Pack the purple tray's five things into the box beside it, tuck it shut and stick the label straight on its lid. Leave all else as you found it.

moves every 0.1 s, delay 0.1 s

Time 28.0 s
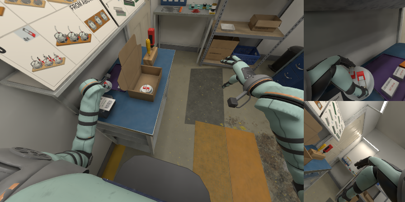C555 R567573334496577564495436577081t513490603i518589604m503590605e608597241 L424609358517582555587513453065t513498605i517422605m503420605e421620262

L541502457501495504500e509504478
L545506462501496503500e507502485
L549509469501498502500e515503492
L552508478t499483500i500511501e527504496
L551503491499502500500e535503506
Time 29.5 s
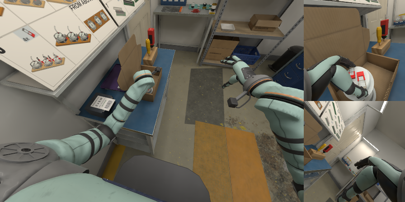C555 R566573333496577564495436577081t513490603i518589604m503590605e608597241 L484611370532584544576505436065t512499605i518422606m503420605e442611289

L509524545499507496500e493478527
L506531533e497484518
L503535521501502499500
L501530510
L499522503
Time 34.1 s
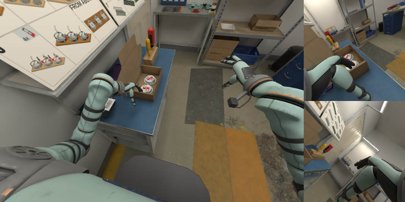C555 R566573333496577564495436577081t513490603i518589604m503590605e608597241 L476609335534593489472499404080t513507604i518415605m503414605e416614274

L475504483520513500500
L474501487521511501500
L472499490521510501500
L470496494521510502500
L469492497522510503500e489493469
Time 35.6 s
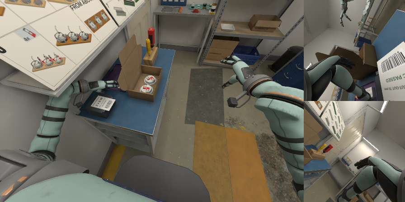C555 R567573334496577564495436577081t513490603i518589604m503590605e608597241 L436610353521585548407532483080t513507604i518415605m503414605e392605260

L510518542494517515500e513477563
L509517538495518515500e520477560
L508516534497519514500
L506515528499519513500
L503516520501514509500
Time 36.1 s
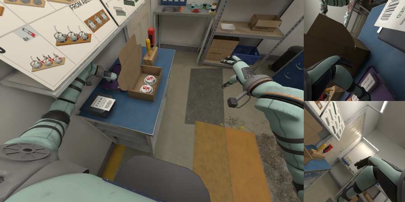C555 R566573333496577564495436577081t513490603i518589604m503590605e608597241 L440621375512593535402506517080t513507604i518415605m503414605e400593293

L502519513501506504500
L501516506
L501507501500500502500
hold
hold
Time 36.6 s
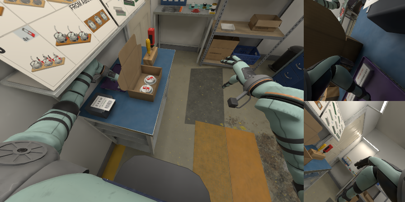C555 R566573333496577564495436577081t513490603i518589604m503590605e608597241 L440629381510593534404500526080t513507604i518415605m503414605e409589302

hold
hold
hold
L501499498
hold
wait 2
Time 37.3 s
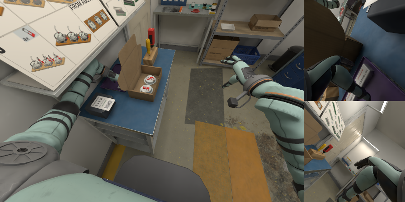C555 R566573333496577564495436577081t513490603i518589604m503590605e608597241 L440629380509593534403500526080t513507604i518415605m503414605e409590302

L501499499t500494500i500505500m500506500
L501500498
L501501498i500504500m500506500
L501502498t500496500i500504500m500506501
L501502499t500495500i500504500m500505500
L500502499t500495500i500504500m500505500
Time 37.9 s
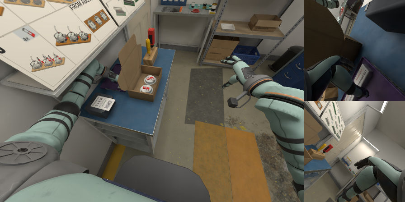C555 R566573333496577564495436577081t513490603i518589604m503590605e608597241 L440630380509593534403500526067t513501604i518421606m503422605e409590302

L500502499t500495500i500504500m500505500
L500503499t500495500i500504500m500505500
L500502499t500495500i500504500m500505500
L500502499t500495500i500504500m500505500
L500502498t500496500i500504500m500505500
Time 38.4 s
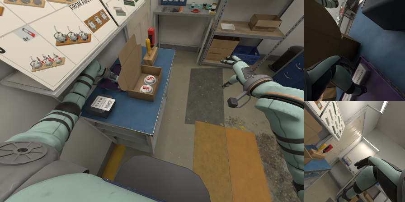C555 R566573333496577564495436577081t513490603i518589604m503590605e608597241 L440633380509593534403500526051t513492605i518428606m503430605e410591302

L500502498t500496500i500504500m500505500
Lt500496500i500504500m500505500
Lt500496500i500505500m500505500
Lt500496500i500505500m500505500
Lt500496500i500505500m500505500
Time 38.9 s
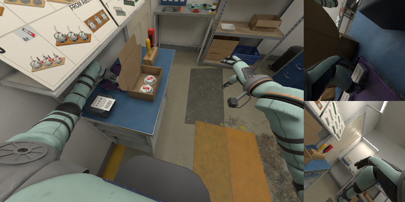C555 R566573333496577564495436577081t513490603i518589604m503590605e608597241 L440634380509593534403500526038t513487605i518435606m503438605e410591302

Lt500496500i500506500m500505500
Lt500496500i500506500m500503500
Lt500501500i500506500m500500499
Lt500498499i500502499m500502499
Lt500491499i500505499m500504499
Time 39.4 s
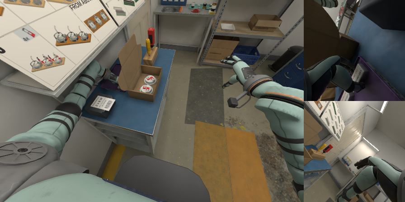C555 R566573333496577564495436577081t513490603i518589604m503590605e608597241 L440634380509593534403500526032t513486605i518441606m503441605e410591302

Lt501484497i500507498m500505499
L500493499t501481496i500510497m500506498
L500487499
L500479499i499511497m500507498
L500475499
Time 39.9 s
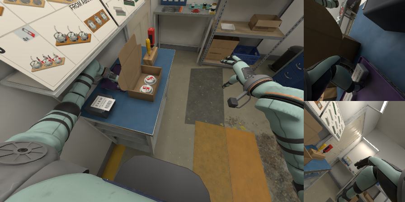C555 R566573333496577564495436577081t513490603i518589604m503590605e608597241 L440631380509593534403500526029t513484604i518442605m503442605e409590302

L501482499
hold
hold
hold
L503491489500496499500
L506485479501491497500
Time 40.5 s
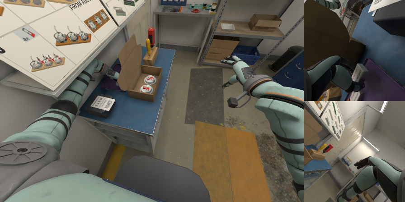C555 R566573333496577564495436577081t513490603i518589604m503590605e608597241 L440625380509593534403500526029t513484604i517442605m503442605e407588302

L503482471503486493500
L498480465504483488500
L495478461504483484500e479523448
L492477459504484482500e485523445
L492478455504485481500e490521441
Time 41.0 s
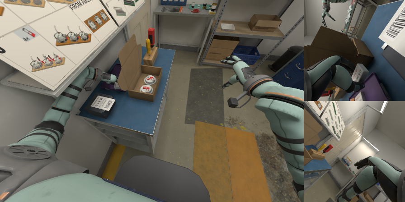C555 R566573333496577564495436577081t513490603i518589604m503590605e608597241 L441615365514590542401515500029t513484604i517442605m503442605e395598281

L495480452503485482500e497520438
L503487450500485484500e506520438
L513496449498485488500e514519440
L526505456495485495500e519517454
L536510468492486502500e524516475
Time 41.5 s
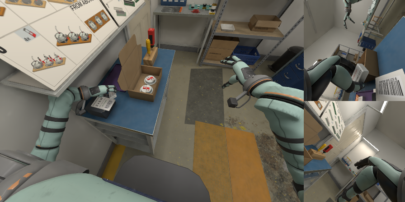C555 R567573334496577564495436577081t513490603i518589604m503590605e608597241 L442608339525582551414543473029t513484604i517442605m503442605e395609248

L540509487491487508500e526516506
L540504505490487512500e528515536
L539500522490485514500e534512561
L538496535491484515500e543506574
L536493544492483514500e553498574
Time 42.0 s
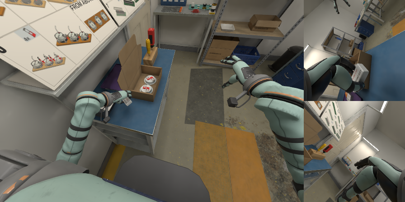C555 R567573334496577564495436577081t513490603i518589604m503590605e608597241 L462612336498591540420523444029t513484604i517442605m503443605e411617256

L534492549493481512500
L532494552495480509500
L529497553497479506500
L526501552498478502500
L523505550499477499500e529470538
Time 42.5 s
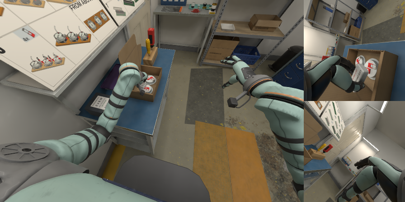C555 R566573333496577564495436577081t513490603i518589604m503590605e608597241 L479611363468592522445500417029t513484604i517442605m503442605e440611290

L518510548500477498500e520467536
L512514544501478497500e520468530
L507523535501483497500e517474521
L504530526501489498500
L501529515501495499500
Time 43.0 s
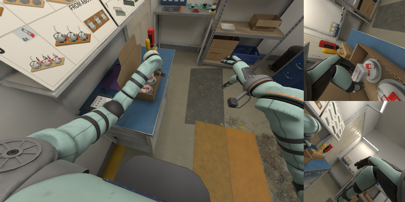C555 R566573333496577564495436577081t513490603i518589604m503590605e607597241 L488618387464593505483499402029t513484604i517442605m503442605e454595306

L499524505
L498514500
L498504499
L498500499500500499500
hold
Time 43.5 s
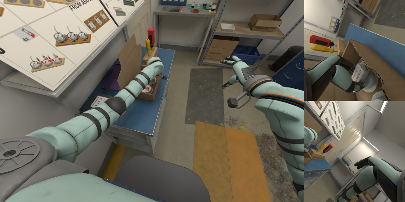C555 R566573333496577564495436577081t513490603i518589604m503590605e608597241 L489628392464593505487500401029t513484604i517442605m503442605e456592308

hold
hold
Lt500482496i500510498m501507497
L498499499
hold
hold
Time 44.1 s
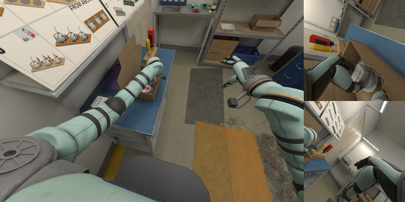C555 R566573333496577564495436577081t513490603i518589604m503590605e608597241 L489629392464593505487500401029t513484604i517442605m503443605e455592308

hold
Lt500491499i500505499m500504499
Lt501500500i499500500m500501500
Lt500501500i500499500m500499500
Lt500501500i500498500m500498500
Lt500501500i500498500m500497500
Lt500502500i500497500m500497500
L499498499t500507500i500490500m500491500
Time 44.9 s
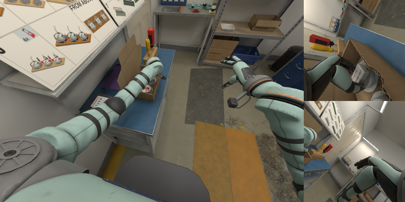C555 R566573333496577564495436577081t513490603i518589604m503590605e608597241 L489629392465593505487500401034t513486605i517440606m504440605e455592308

Lt500511500i500486500m500486500
Lt500508500
hold
hold
hold
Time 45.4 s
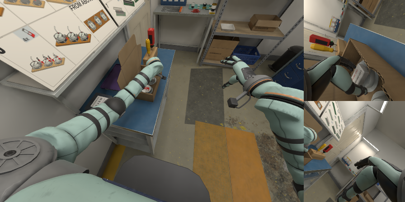C555 R566573333496577564495436577081t513490603i518589604m503590605e608597241 L489629392465593505487500401058t513496605i517425606m504425605e455592308

hold
L499496499
L499488498
L499476496
L497468490500502500500
L493465480500505501500
L489468468498510503500
